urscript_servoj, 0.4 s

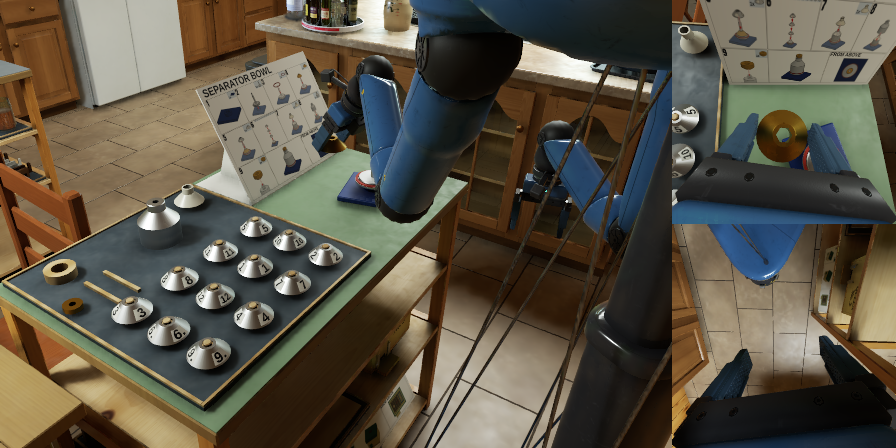R joints 17 -9 115 0 -107 31, 360 -302 879, -2 1 -100, 75 66 -1, 94. L joints -20 28 90 -20 -90 -148, 673 87 1047, 54 18 -82, 31 -95 0, 69. Torso joints 750. Base. Camera -429 647 1579, 75 -40 -53, -45 -89 2
servoj([0.3004, -0.1499, 2.0016, 0.0010, -1.8732, 0.5462]) # right
rq_move(0) # right
servoj([-0.3414, 0.4967, 1.5723, -0.3548, -1.5717, -2.5777]) # left
rq_move(67) # left
set_torso([0.750])
set_base([0.000, 0.000, 0.0000])

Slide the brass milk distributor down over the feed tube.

servoj([-0.4823, 0.5643, 1.4970, -0.3579, -1.5677, -2.5716]) # left
rq_move(91) # left
set_base([0.000, 0.000, 0.0002])
